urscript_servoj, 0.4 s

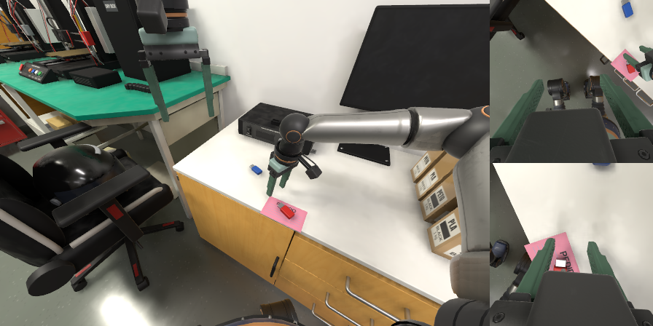R joints 108 48 -111 108 95 -75 36, 444 -206 46, 10 3 -99, 38 -93 1, 46. L joints 137 -7 -128 44 -29 101 -140, 474 10 313, 0 0 -100, 0 -100 0, 80. Torso joints 89. Camera 121 -21 467, 73 -18 -66, -25 -97 0
servoj([1.8806, 0.8351, -1.9378, 1.8913, 1.6565, -1.3049, 0.6308]) # right
rq_move(109) # right
servoj([2.3969, -0.1193, -2.2275, 0.7727, -0.5146, 1.7567, -2.4397]) # left
rq_move(0) # left
set_torso([0.089])

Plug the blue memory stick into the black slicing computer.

servoj([1.7807, 0.6993, -1.8972, 1.5713, 1.5944, -1.1098, 0.4316]) # right
servoj([2.3965, -0.1182, -2.2276, 0.7767, -0.5147, 1.7537, -2.4387]) # left
set_torso([0.090])
